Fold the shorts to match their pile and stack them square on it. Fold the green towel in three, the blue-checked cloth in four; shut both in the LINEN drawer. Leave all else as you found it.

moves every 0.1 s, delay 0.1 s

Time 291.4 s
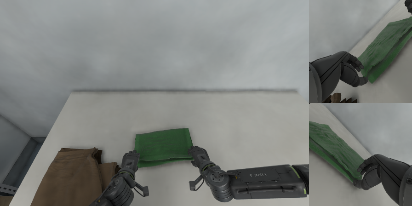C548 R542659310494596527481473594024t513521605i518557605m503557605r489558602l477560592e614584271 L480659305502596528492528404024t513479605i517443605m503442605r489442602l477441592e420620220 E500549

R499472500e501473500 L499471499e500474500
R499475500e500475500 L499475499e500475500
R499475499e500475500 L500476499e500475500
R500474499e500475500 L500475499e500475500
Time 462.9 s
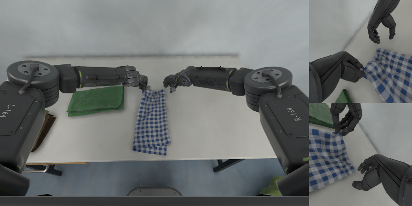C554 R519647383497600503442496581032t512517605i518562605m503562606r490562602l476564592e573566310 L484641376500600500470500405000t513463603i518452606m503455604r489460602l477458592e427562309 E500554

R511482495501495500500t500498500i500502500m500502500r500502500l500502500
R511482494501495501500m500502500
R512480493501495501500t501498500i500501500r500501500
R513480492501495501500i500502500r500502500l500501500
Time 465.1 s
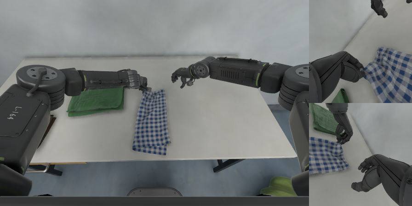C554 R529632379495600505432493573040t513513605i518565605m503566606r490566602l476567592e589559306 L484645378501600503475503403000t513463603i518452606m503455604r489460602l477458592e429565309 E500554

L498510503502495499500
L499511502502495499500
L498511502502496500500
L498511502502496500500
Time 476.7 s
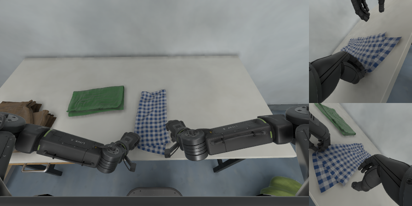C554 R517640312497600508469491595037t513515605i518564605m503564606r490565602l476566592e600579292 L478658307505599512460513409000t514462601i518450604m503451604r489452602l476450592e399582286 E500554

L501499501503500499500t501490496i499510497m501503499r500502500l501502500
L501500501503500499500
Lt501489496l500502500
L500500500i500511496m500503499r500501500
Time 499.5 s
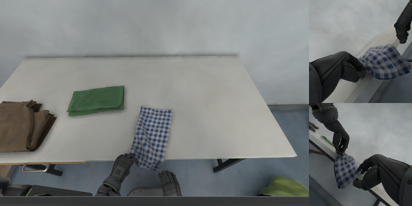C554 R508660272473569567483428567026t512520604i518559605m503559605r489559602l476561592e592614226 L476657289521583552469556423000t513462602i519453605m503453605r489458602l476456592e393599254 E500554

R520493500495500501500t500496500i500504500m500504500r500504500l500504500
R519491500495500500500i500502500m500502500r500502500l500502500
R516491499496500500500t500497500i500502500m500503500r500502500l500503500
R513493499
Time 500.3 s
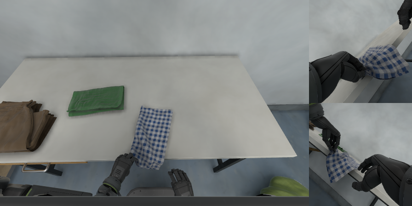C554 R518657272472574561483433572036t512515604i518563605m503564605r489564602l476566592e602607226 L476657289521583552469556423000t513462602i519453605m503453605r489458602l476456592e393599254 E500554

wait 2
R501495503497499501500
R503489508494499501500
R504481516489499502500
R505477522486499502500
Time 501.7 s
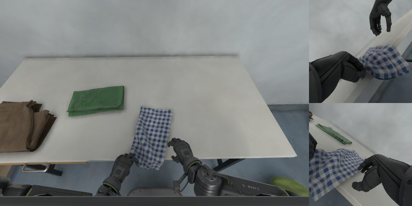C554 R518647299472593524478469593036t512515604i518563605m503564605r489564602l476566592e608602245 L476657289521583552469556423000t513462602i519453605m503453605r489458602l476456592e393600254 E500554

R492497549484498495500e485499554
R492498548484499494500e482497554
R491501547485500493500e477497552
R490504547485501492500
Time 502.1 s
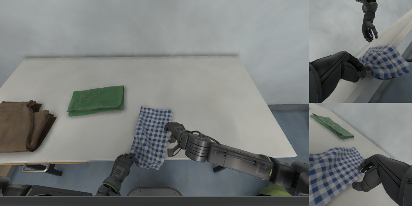C554 R515646315479598505475489596036t512515604i518563605m503564605r489564602l476566592e603603263 L476657289521583552469556423000t513462602i519453605m503453605r489458602l476456592e393599253 E500554

R490507546485501492500
R491509544486501491500
R494511538488501492500
R496512530490501493500
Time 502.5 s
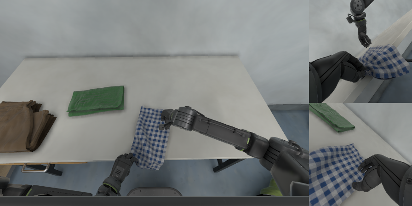C554 R512649331489599488476509597036t512515604i518563605m503564605r489564602l476566592e592602279 L476657288521583552469556423000t513462602i519453605m503453605r489458602l476456592e393599253 E500554

R498513521492500495500
R500513514494500496500
R500509508
hold
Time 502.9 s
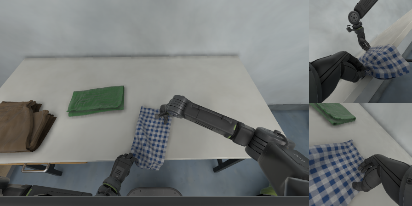C554 R511654338495597478477520595036t512515604i518563605m503564605r489564602l476566592e584601286 L476657288521583552469556423000t513462602i519453605m503453605r489458602l476456592e393599253 E500554

hold
hold
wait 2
R501502499
R501504499
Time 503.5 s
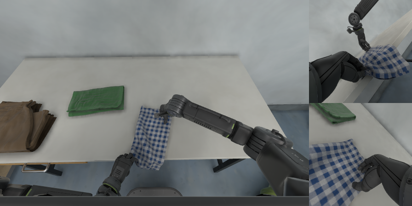C554 R511655339496597478477520595036t512515604i518563605m503564605r489564602l476566592e583601287 L476657288521583552469556423000t513462602i519453605m503453605r489458602l476456592e393599253 E500554

R501506499
R500506499
R500504499
hold
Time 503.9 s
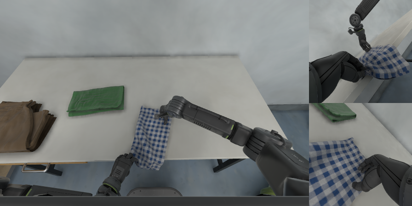C554 R511657339496597478477520595036t512515604i518563605m503564605r489564602l476566592e583602286 L476657288521583552469556423000t513462602i519453605m503453605r489458602l476456592e393599253 E500554

hold
R499500501
R498500503500499500500
R496500506500498500500
R495500508500497500500
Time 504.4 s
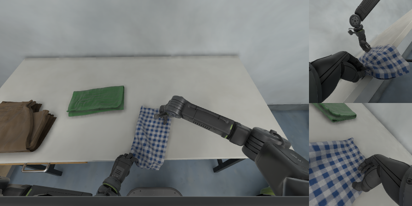C554 R510657340496598478477520595035t512515604i518563605m503563605r489564602l476566592e582602287 L476657288521583552469556423000t513462602i519453605m503453605r489458602l476456592e393599253 E500554

R494500510500497500500
R494499510500497500500
R494499511500497500500
R494499510500497500500m500502501
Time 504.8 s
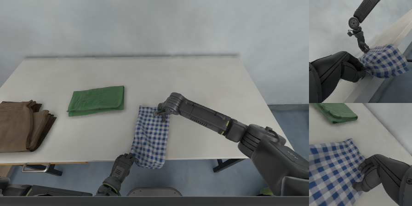C554 R508657343497597478473521594035t512515604i518563605m503563605r489564602l476566592e579601289 L476657288521583552469556423000t513462602i519453605m503453605r489458602l476456592e393599253 E500554

R494500510500497500500
R495500510500497500500e492494509
R495500509500497500500
R496500508m500503501
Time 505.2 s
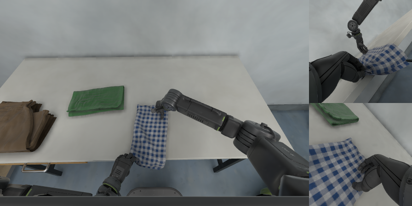C554 R506657347498597477470521593035t512515604i518563605m503562605r489564602l476566592e576600292 L476657288521583552469556423000t513462602i519453605m503453605r489458602l476456592e393599253 E500554

R497500506501498500500
R497500504
Rm501504501
hold
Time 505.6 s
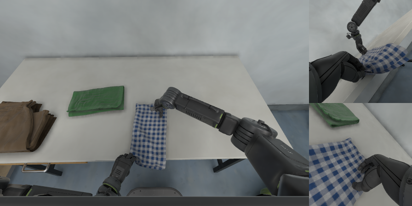C554 R505657350498598478468520592035t512515604i518563605m503563605r489564602l476566592e574599293 L476657288521583552469556423000t513462602i519453605m503453605r489458602l476456592e393599253 E500554

hold
Rm500504501
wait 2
R501500500m499503501 L500500497501500499500
L499500496503500497500
L498502494505499496500
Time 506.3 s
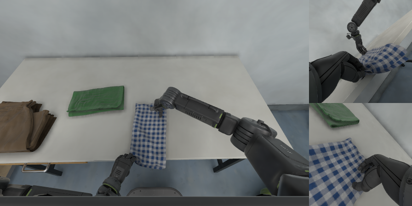C554 R505657350498598478468520593036t512515604i518563605m504564605r489564602l476566592e574599293 L476657288521582553470557423000t513462602i519453605m503453605r489458602l476456592e393600253 E500554

L497502493507499495500e501505489
L497503492508499495500e502506487
L497504491509500494500e503506486
L498504491509500494500e504507487
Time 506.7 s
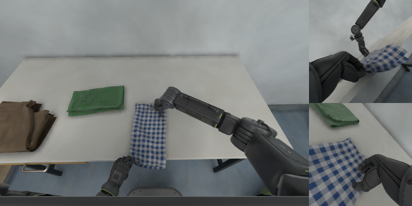C554 R505657350498598478468520593036t512515604i518563605m503564605r489564602l476566592e574599294 L475658286525576559474564428000t513462602i519453605m503453605r489458602l476456592e393601250 E500554

L498505491509500495500e505507487
L498505493508500496500e505507488
L499505493507500496500e505506489
L499503495505500497500e504506491
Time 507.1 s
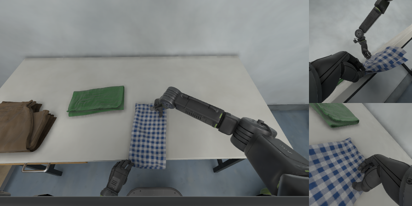C554 R505657350498598478468520593036t512515604i518563605m503564605r489564602l476566592e574599294 L475659284529569566477572435000t513461602i519453605m503453605r489458602l476456592e395603245 E500554

L500502495504500497500e503504492
L500501497
hold
hold
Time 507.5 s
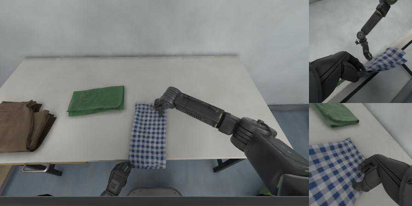C554 R505657350498598478468520593036t512515604i518563605m503564605r489564602l476566592e574599294 L474660283532564570480577439000t513461602i519453605m503453605r489458602l476456592e396605243 E500554

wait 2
Lt502489495i498510496
L500500500t501496499i498506498m500502499r500498500l500498500e500501496
Lt500506502i499500500m500498501r500493500l500495500e500501494
L501500501t500509503i499498500m500497501r500492500l500494500
L501500501t500513502i500495500m500494500r500492500l500492500e501501493
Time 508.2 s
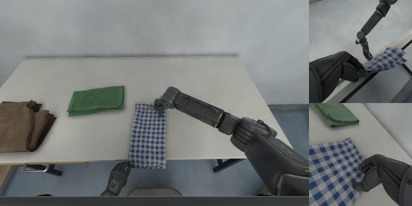C554 R505657350498598478468520593036t512515604i518563605m503564605r489564602l476566592e574599294 L474660283532564570480577439000t512463603i518452606m503453605r489456602l476454592e396605241 E500554

Rm500502500 Li500495500m500496500r500495500e501501492
L501501501t500505500i500496500m500497500r500496500l500495500
L501501501t500503500i500497500m500497500r500496500l500496500e501501493
L501501502t500504500i500496500m500495500r500495500l501495500
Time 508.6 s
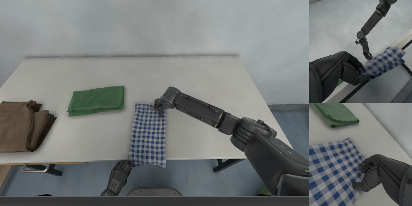C554 R505657350498598478468520593036t512515604i518563605m503564605r489564602l476566592e574599294 L474661283532564570480577439014t512475605i518448605m503448605r489448602l476446592e396605239 E500554

Rm500502501 L501501502i500496500r500496500
L501501502t500504500i500496500m500496500r500496500l500496500
L501501502t500504500i500496500m500496500r500496500l500496500
L501502502t500504500i500496500m500496500r500496500l500496500
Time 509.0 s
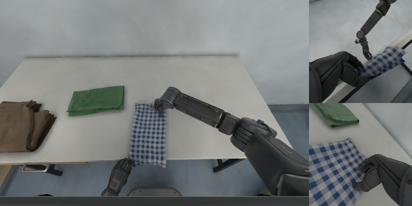C554 R505657350498598478468520593036t512515604i518563605m503564605r489564602l476566592e574599294 L475661284532564570480577439023t512478605i518443605m503443605r489442602l477441592e397605238 E500554

L501502502t500505500i500495500m500496500r500496500l500496500
L501502502m500496500r500497500l500497500
L502502502t501504500i500496500m500496500r500496500l500496500
Lt501504500i500497500m500497500l500496500
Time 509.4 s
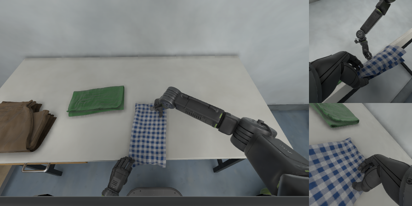C554 R505657350498598478468520593036t512515604i518563605m503564605r489564602l476566592e574599294 L475662285532564570480577439033t512483605i518438605m503438605r489437602l477436592e397606239 E500554

L501501501m500498500
Rm500501501 Lr500499500
L501500500
hold
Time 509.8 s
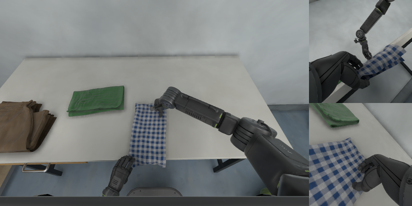C554 R505657350498598478468520593036t512515604i518563605m504564605r489564602l476566592e574599294 L475663286532564570480577439039t513487605i518435605m503435605r489435602l477432592e397606239 E500554

hold
hold
hold
hold
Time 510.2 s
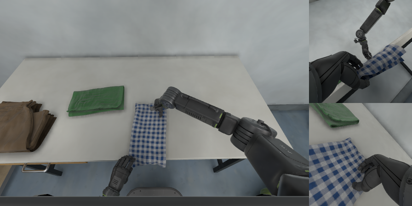C554 R505657350498598478468520593036t512515604i518563605m504564605r489564602l476566592e574599294 L475663286532564570480577439040t513487605i518435605m503435605r489434602l477432592e398606239 E500554

Rm499502500
hold
L500500502t500499500l500501500
L500499507
L500499510t500498500i500501500r500505500l500504500
L499498508t500491499i500505500m500502500r500506500l500506500
